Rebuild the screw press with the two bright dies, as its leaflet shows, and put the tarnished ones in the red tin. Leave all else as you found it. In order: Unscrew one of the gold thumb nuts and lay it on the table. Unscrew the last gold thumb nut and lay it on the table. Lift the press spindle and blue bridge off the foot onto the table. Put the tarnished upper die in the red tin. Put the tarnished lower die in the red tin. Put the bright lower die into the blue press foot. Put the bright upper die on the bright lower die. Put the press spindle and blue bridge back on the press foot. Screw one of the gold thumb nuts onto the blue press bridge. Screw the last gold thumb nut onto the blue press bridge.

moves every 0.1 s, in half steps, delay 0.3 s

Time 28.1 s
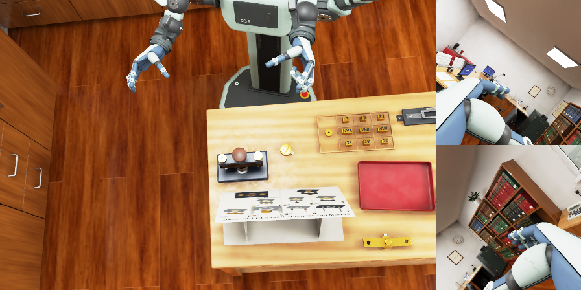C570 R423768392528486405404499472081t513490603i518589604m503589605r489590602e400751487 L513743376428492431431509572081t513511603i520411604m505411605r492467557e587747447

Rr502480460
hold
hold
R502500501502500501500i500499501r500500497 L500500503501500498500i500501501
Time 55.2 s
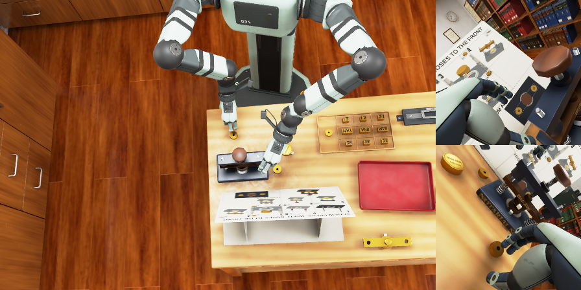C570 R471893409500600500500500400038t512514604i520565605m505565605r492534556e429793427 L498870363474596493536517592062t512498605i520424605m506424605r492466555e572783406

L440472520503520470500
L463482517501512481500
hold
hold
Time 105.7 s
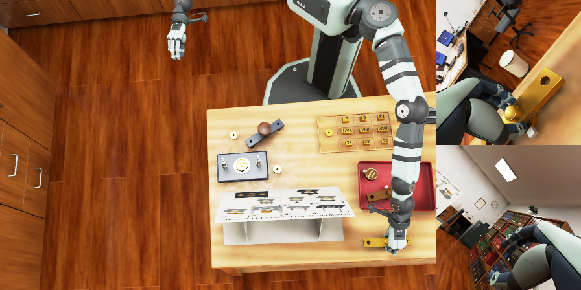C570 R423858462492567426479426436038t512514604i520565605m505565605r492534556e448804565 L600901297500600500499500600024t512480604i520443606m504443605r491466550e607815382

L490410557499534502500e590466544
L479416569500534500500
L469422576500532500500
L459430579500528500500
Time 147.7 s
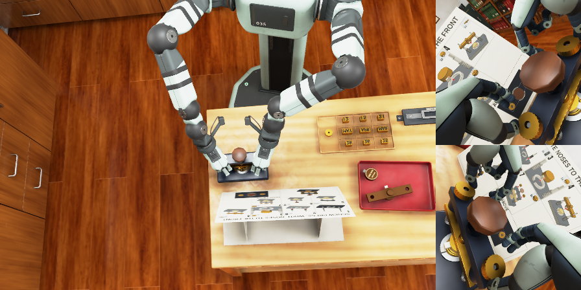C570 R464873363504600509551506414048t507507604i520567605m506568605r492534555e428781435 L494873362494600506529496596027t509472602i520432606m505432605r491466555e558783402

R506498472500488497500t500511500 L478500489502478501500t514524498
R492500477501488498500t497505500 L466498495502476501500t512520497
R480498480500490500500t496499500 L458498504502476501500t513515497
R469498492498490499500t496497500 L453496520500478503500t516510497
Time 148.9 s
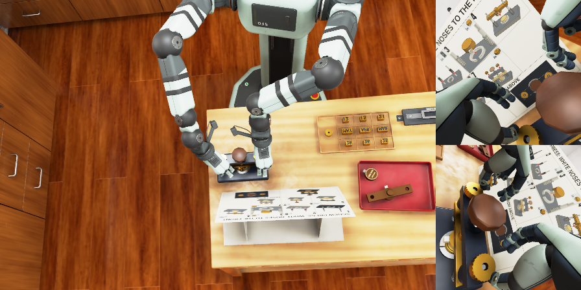C570 R463873360501600507570504429039t510515604i520566605m506567605r492534555e428784434 L494873361494600502482497598025t504472601i520434606m505434605r491466555e542786404

Rt501501500i500499500m500499500 Lt512521507i500503499m500502500
Rt499505500i500495500m500495500 Lt506500502i500507500m500505500
Rt499506500i500492500 L499504494500500500500t501493500i500506500m500505500
Rt499505500i500495500m500495500 L503500500t499492500i500505500m500505500
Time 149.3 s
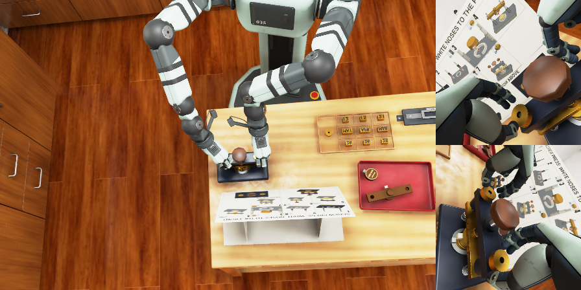C570 R462871367499600500570500429039t513514605i520565605m506565605r492534556e425780437 L493872369499600500481500598033t507481603i520435606m505435605r491466555e538784406

Rt500505500i500495500m500495500 Lt499493500i500505500m500505500
Rt500502500i500498500m500497500 Lt500498500m500505500
Rt501505499r500500499 Lt500495498i499503499m500502499
Rt501512496i499495498m500497498r500500497 Lt501488496i498508497m500505497r500500498
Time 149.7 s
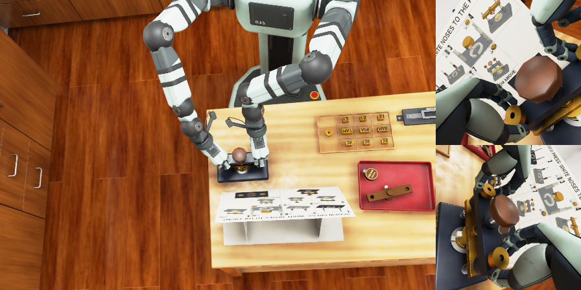C570 R461873366500600501570501429028t513519605i520559605m506560605r492534556e425781437 L493873368500600500480500598029t513482605i520442606m505440605r491466555e537785406

Rt502520494i499491497m499493497 Lt501480493i498511496m500508496
R503498502t502519494i499490497m499493497 Lr500500498
Rt502520494i499489497m500493498r500500498 Lt502483495r500500498
Rm500493498r500500498 Lt502487497i499509498m499505499r500500498
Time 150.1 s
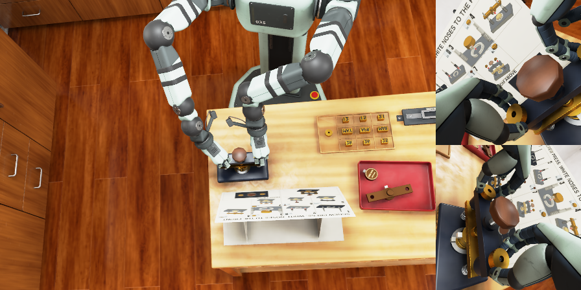C570 R462872366500600500570501429023t513521604i520557605m506557605r492534555e425781437 L493873368500600500480500598024t513479604i520443605m505443605r491466555e537785406

Rr500500498 Lr500500498
Rr500500498 Lt503487497r500500498
Rr500500498 Lr500500498
hold
Rr500501498 Lr500499498
L504498501
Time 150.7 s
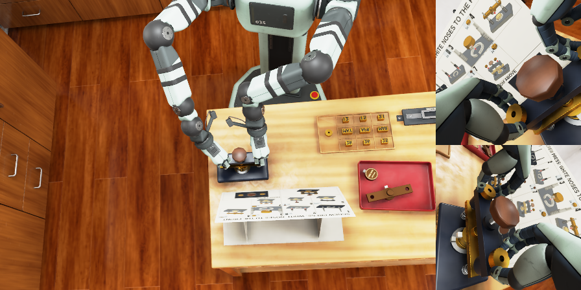C570 R461872366500600500570500429021t512522604i520556605m505555604r492534551e425781437 L493873368500600500480500598023t512479604i520444605m505443605r491466551e538785406

hold
Rr500501498 Lr500499498
L504498501
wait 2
R503498502500518500500 L504498501500516500500
R503498502500538500500 L504498501500538500500
R503498502499560502500 L504496501499560502500
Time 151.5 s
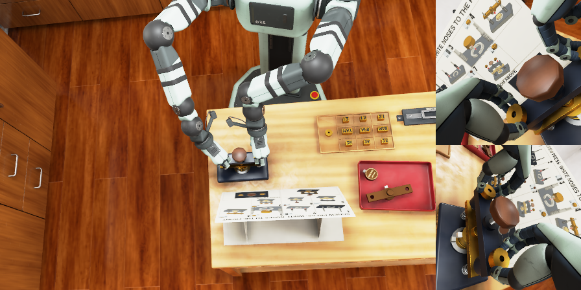C570 R461872366500600500570500429021t512522604i520557605m505555604r492536547e425781437 L493873368500600500481500598022t513479604i520444605m505444605r491464547e538785406

R504498501499576502500 L504498501499576502500
R504498501499578502500 L504496501499580502500t500483495i499509497
R503496500499572502500 L503496500499574502500t500481495i498511497m500505498
R503496500499556502500 L503496500499556502500t500480493i498512496m500506497
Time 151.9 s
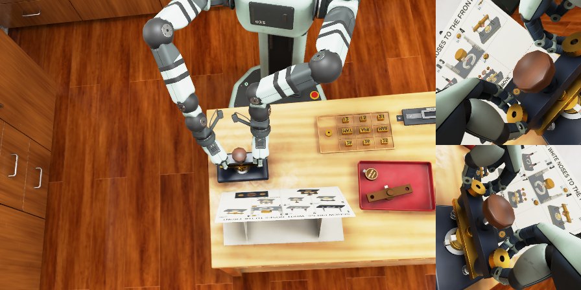C570 R461872366500600500548500412021t511522604i520556605m505555604r492536547e426779437 L493873368500600500507500600022t514479604i520444605m505445605r491464547e546782404

R503496500499538502500 L502496501499538502500
R500496500500520500500 L500496500500520500500t499479493i498515495m500508497
Rt506520493 Li498515496
hold
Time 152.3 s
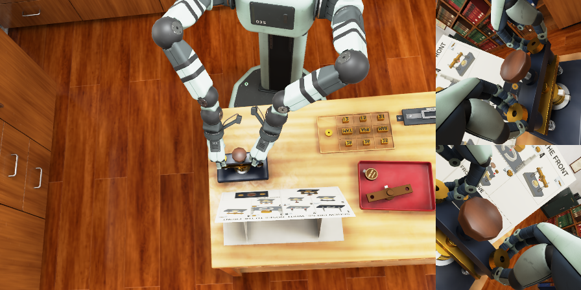C570 R462872367500600500498500400021t510522604i520556605m505555604r492536547e433776435 L493873368500600500557500582022t515478604i520443606m505445605r491464547e561781402

R503496500
Rt504515496i499492498m500495498 Lt499484496i499511497m500505498
R503494500t501505499i500497499m500498499 L502494501t500495499i500504499m500502499
R503492500t499500500i500501500m500501500 L502492501t500500499i500499500m500499500
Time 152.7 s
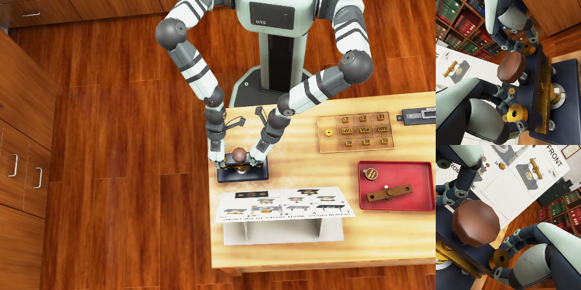C570 R462872367500600500489500401021t511522604i520556605m505555604r492536547e435776434 L493873368500600500564500577021t514478604i520444606m504445604r491464547e563781402

R503492500t500499500 L503492502t500500499
R502490501i500501500m500501500 L503492502i499499500m500499500
Rt501501500i500502500m500501500 L502496504t501500500i500499500m500498500
Rt501499500i500503500m500503500 L500498503t500503500i500497499m500496500e502508497
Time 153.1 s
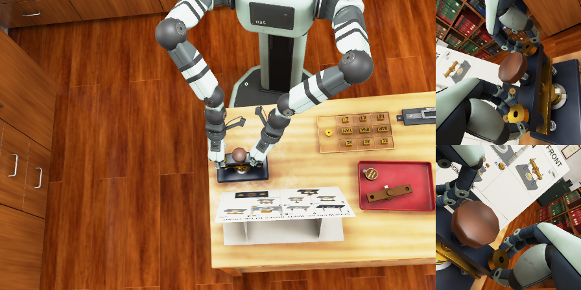C570 R462872366500600500489500401024t510520604i520557605m505555604r492536547e435776434 L493873368500600500564500577024t514481604i520443606m504445604r491464547e563781402

R500500503500502500500t501494499i500507500m500507500r500499502 Lt499506500i500493499m500493500r500501502
Rt502490499i500510500m500510500r500498505 Lt499508500i500491499m500490500r500502505
Rt502492500i500507501m500508501r500498505 Lt499507501i500493500m501492501r500502506
Rt501496501m500505501r500499505 Lt499504500
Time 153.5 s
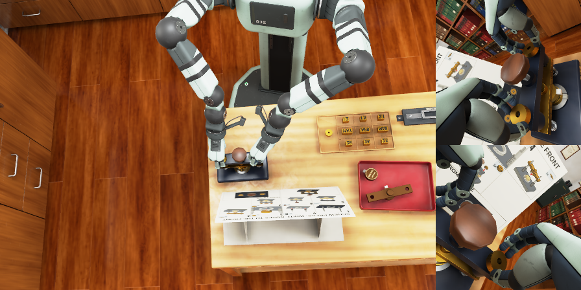C570 R462871366500600500489500401027t510518604i520559605m505558605r492536547e435775434 L494872368500600500564500577028t515481604i520440605m504442604r491464547e564781402

Ri500501500r500500504 Lt499502500r500500504
Rt500501500r500500503 L499498504
Rr500500502 L498500503
hold
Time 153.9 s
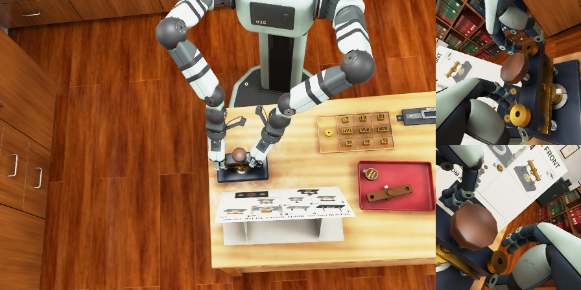C570 R462871366500600500488500401045t512510604i520567606m505567605r492534553e435775434 L494872368500600500564500577044t513489604i520432605m505433605r491466553e564781402

hold
L500498503
hold
R500500503500492500500 L500500503500494500500
R500504503500482500500 L500504503500482500500
R498506503500462500500e467514508 L500506503500462500500
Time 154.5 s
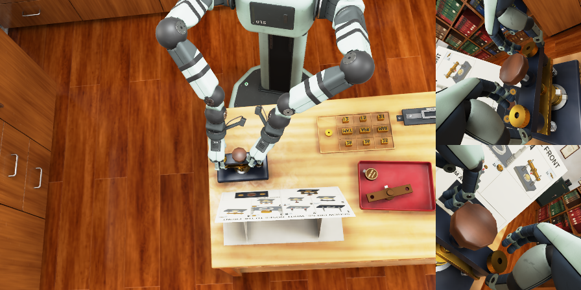C570 R462871366500600500488500401044t512511604i520568605m505567606r492534555e435775434 L493872368500600500564500577044t513489604i520432605m505433605r491466555e564781402

R498504503501436498500 L500504503500436500500
R498500503500420497500 L498500503501420498500
R498498503500416497500 L496498505501416498500
R500498503498428499500t500501500m500499499 L499500504498428499500t500499500m500501500
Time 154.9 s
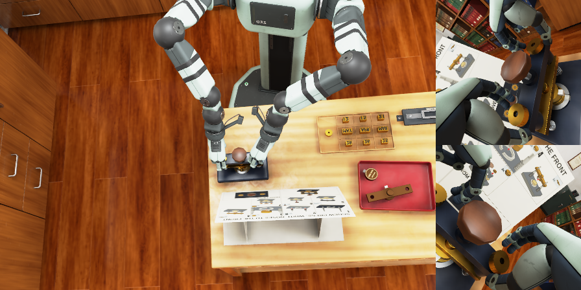C570 R462872366499600500504500400044t512511604i520568605m505567606r492534555e432776435 L494873368499600500551500586044t513489604i520432605m505433605r491466555e560781402

R502498501500446500500t501507500i499497500m500496499 L505500504498446499500t500493500i500503500m500503499
R504498501500468500500t500501500i500499500m500498500 L505498504500468500500t500498500i500501500m500502500
Rt500504500i500498500m500498500 L506498502500486500500t500496500i500502500m500502500
R503498502500498500500t500499500m500501500 Lt500501500m500500501
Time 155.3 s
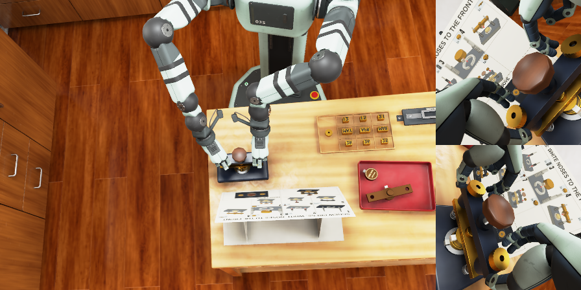C570 R461872367500600500559500419044t512511604i520568605m505567605r492534555e425779437 L493873368500600500495500600044t513489604i520432605m505433605r491466555e542783405

hold
Rt500502500i500497500m500497500 Lt500498500i500503500m500503500
Rt500504500i500494500m500493500 L500500503t500496500i500506500m500506499
Ri500491500m500491500 Li500509500
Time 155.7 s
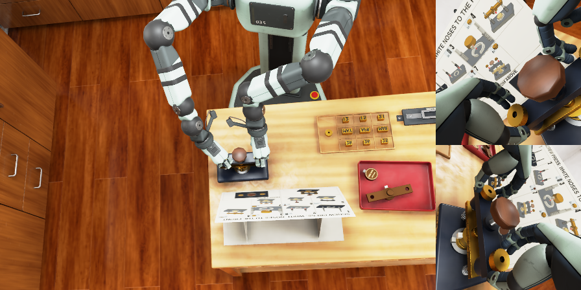C570 R462872366500600500570500429038t513515604i520566605m505564605r492534555e425781437 L493873368500600500480500598038t513485604i520434605m505435605r491466555e537785406

Rt500504500i500495500m500496500 Lt500496500i500505500m500505500
Rt500504500i500495500m500496500 Lt500496500i500505500m500505500
Rt500504500i500501500
Rt500504500i500501500 Lt500499500i500501500
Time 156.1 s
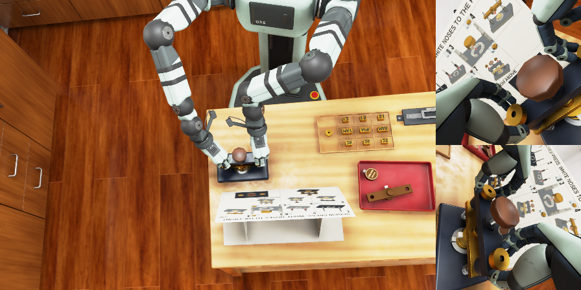C570 R461872366500600500570500429030t513517604i520560605m505559605r492534555e425781437 L493873368500600500480500598031t513483604i520440605m505440605r491466555e537785406

Rt500503499i499497499 Lt500493499i500504499m500503499
Rt501510498i499493499m500496499r500500498 Lt501485496i499508498m500506498r500500498
Rt501510497m500495498 Lt502479494i499511497m499509496
Rt501512497i499493499m500494498r500500497 Lm499509496r500500498
Rt501513496i499493498m500494497 Lt502480493i498512496m499511496r500500498
Rt501514497i499491498m500493498r500500498 Lr500500498
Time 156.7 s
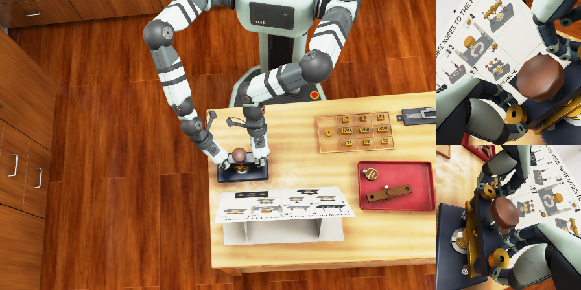C570 R462872366500600500570500429023t513522604i520557605m505556605r492534554e425781437 L493873368500600500480500598023t513479604i520444605m505444605r491466554e537785406

Rr500500498 Lt503480494r500500498
Rm500493498r500500498 Lr500500498
hold
Rt501513496r500500498 Lr500499498
R505500504t501512497i499493498m500494498 L504498501
Rt501511497m500495498r500501498
Rt501511497 Lm501509497r500499498
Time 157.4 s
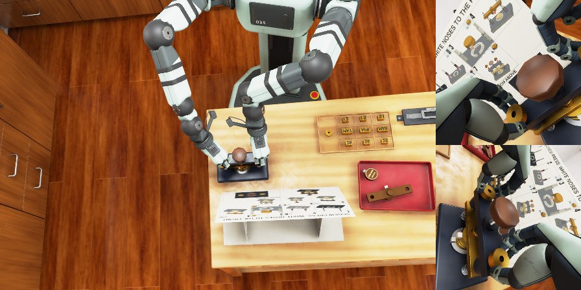C570 R462872366500600500570500429021t513522604i520557606m505555605r492534550e425781437 L493873368500600500480500598021t512478604i520444605m504445605r491466550e537785406

Rt501513496i499492498m500494497
Rt502517495i499491498m500492497r500501499
R503498502500502500500t502521493i499489497m500491496 L503498502500502500500t502484496i499509498m500506498r500499499
R503498502500518500500r500501499 L502498501500518500500t501487496i499507498m499505498
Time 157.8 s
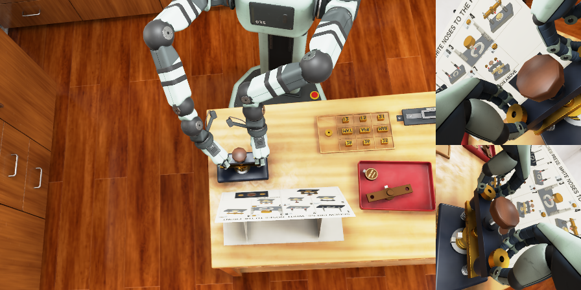C570 R462872366500600500570500429022t512522604i520556605m505555605r492535548e425781437 L493873368500600500480500598021t513479604i520445605m505445605r491465548e537785406

R503498502500536500500 L502498501500536500500
R505498504499558502500t503520494 L502498501499558502500t501488497i499507498
R503498502499576502500t505518495i498491498m499491497e518488496 L502496501499578502500t501485496i499508498
R504498501499580502500t507518495 L503496502499580502500t501483496i499509498m500506498
